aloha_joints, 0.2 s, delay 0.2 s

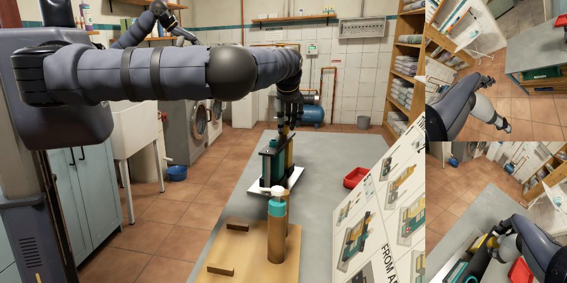R joints 90 26 -92 77 97 -53 -9, 620 -29 162, -4 -1 -100, 53 85 -3, 25, tips 15 25 124, 21 64 125, 4 66 126, -13 60 122, -28 62 110. L joints 1 84 37 115 86 -93 21, 418 446 346, 0 0 -100, -100 0 0, 96, tips 15 12 123, 21 -106 124, 4 -106 125, -13 -107 122, -28 -104 102. Torso joints 733. Base. Camera 250 -839 425, 18 93 -32, 98 -21 -5
[0.018, 1.464, 0.652, 2.006, 1.502, -1.626, 0.369, 1.00, 0.015, 0.012, 0.123, 0.021, -0.106, 0.124, 0.004, -0.106, 0.125, -0.013, -0.107, 0.122, -0.028, -0.104, 0.102, 1.564, 0.454, -1.603, 1.345, 1.692, -0.929, -0.155, 0.26, 0.015, 0.025, 0.124, 0.021, 0.064, 0.125, 0.004, 0.066, 0.126, -0.013, 0.060, 0.122, -0.028, 0.062, 0.110, 0.733, 0.000, 0.000, 0.000]

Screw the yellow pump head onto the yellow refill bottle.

[0.018, 1.464, 0.652, 2.006, 1.502, -1.626, 0.368, 1.00, 0.015, 0.012, 0.123, 0.021, -0.106, 0.124, 0.004, -0.106, 0.125, -0.013, -0.107, 0.122, -0.028, -0.104, 0.102, 1.563, 0.457, -1.605, 1.351, 1.688, -0.927, -0.150, 0.10, 0.016, 0.033, 0.123, 0.020, 0.061, 0.125, 0.004, 0.062, 0.124, -0.013, 0.061, 0.122, -0.028, 0.062, 0.110, 0.733, 0.000, 0.000, 0.000]
